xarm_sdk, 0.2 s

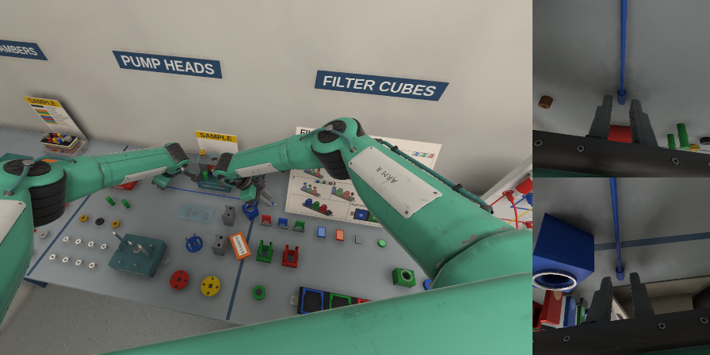R 609 -101 28, -13 -58 -80, 97 -24 1, 22. L 748 276 25, 24 46 -85, -88 48 1, 22. Base. Camera 133 -12 759, 62 -10 -78, -17 -99 0
right.set_servo_cartesian([608.9, -100.7, 27.5, 179.3, 36.8, 76.0])
right.set_gripper_position(173)
left.set_servo_cartesian([748.2, 275.7, 24.7, 179.2, 31.3, -119.1])
left.set_gripper_position(173)
base.move(0.0, 0.0, 0.0)

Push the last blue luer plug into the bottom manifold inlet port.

right.set_servo_cartesian([607.8, -100.7, 17.9, 179.3, 36.7, 76.1])
left.set_servo_cartesian([747.9, 276.2, 15.2, 179.4, 31.4, -119.2])
